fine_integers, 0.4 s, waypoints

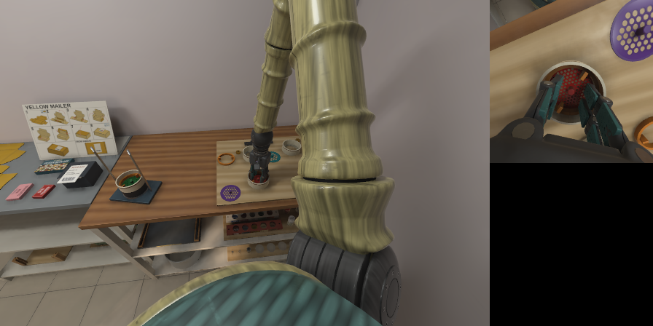R 482 -508 51, 0 1 -100, 96 27 0, 40. Base. Head -44 43. Camera 110 -59 677, 53 -51 -68, -69 -72 0
48180,-50757,5123,-18963,-25029,-86,3966,0,0,0,-7666,7506

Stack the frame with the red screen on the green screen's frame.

48107,-50710,5292,-18966,-25045,-75,6666,23,3,1,-7662,7506
